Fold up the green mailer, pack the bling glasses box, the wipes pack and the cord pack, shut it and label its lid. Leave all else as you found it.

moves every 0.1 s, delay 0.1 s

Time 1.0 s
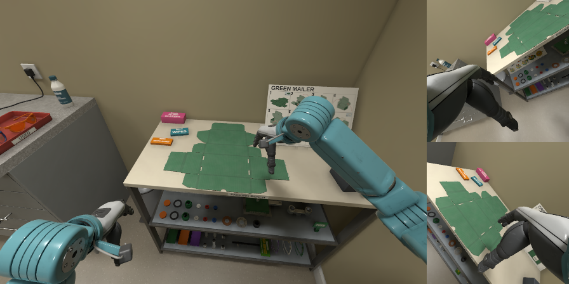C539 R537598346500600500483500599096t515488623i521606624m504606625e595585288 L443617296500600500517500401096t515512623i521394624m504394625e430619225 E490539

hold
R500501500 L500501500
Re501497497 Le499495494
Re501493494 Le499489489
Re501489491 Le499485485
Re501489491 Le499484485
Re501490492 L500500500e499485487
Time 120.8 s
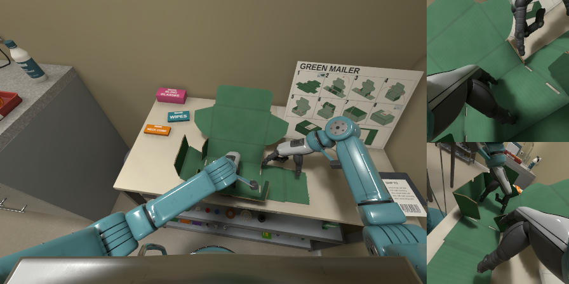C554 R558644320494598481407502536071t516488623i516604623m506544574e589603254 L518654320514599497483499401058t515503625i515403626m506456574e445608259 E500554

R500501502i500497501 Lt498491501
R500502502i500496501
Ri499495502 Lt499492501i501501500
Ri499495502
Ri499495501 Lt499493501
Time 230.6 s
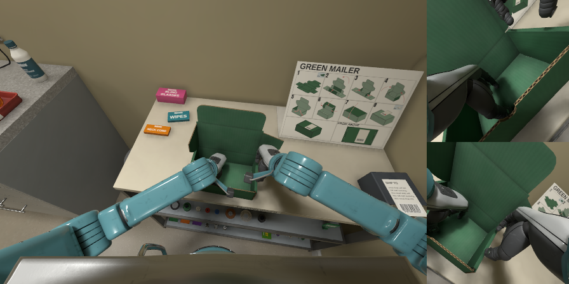C554 R534630312490599501516500599033t515514624i515580626m506544574e598598254 L503653319501600500466500406038t516489624i515417625m506456574e430607260 E500554

hold
hold
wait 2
R500501500 Lt497498500
Li500497501
hold
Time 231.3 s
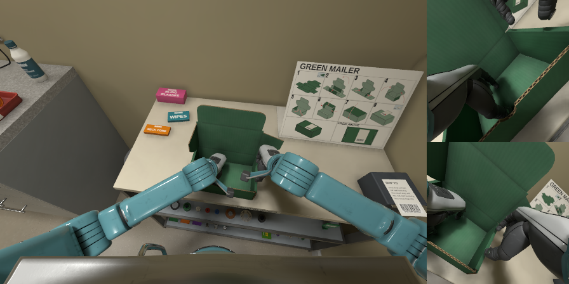C554 R534630312490599502518500598033t515514624i515580626m506544574e598598253 L503653319501600500466500406038t516489624i515417625m506456574e430607260 E500554

hold
hold
R501507501
R502513500
R502515500
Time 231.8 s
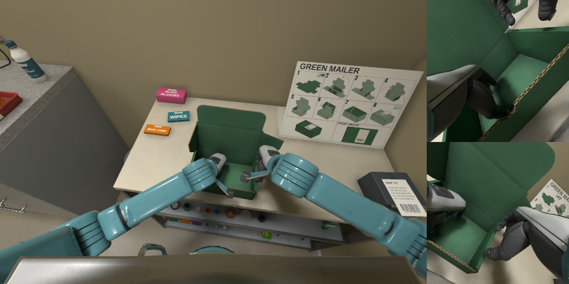C554 R534632312490599502518500598033t515514624i515580626m506544574e599599252 L503653319501600500466501406038t516489624i515417626m506456574e430607259 E500554

R501514501
R500515500i500501500 Li501497499
R501519500i500502500
R501519500
R501519499i500503500
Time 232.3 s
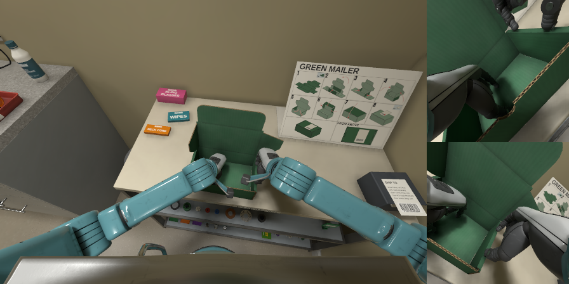C554 R534634313489599503518499598034t515512624i515578625m506544574e599599252 L503654319501600500466500406038t516488624i516415625m506456574e430607260 E500554

Ri500504500 Lt497500500i500500501
Ri501505500
R501518499t501502501i501505501 Li500501500
R501511499
R500503499t500502501i500505501
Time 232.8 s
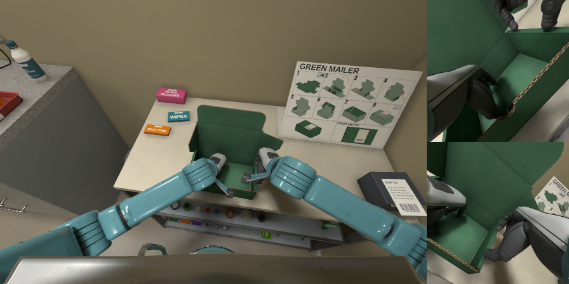C554 R534634312489599502518500598033t515513624i516579625m506544574e599599252 L503654319501600500466500406038t516489624i515416625m506456574e430607260 E500554

R500496500t500502501i500505501e501498504 Lt498500501
R502489500500499500500t500498501i500507500 Li500501500
R512488497500492502500t500491500i500509500
R522492492500485505500t500486499i500511499 Lt498498501
R528496490500482506500t500482499i500513500 Li499500501
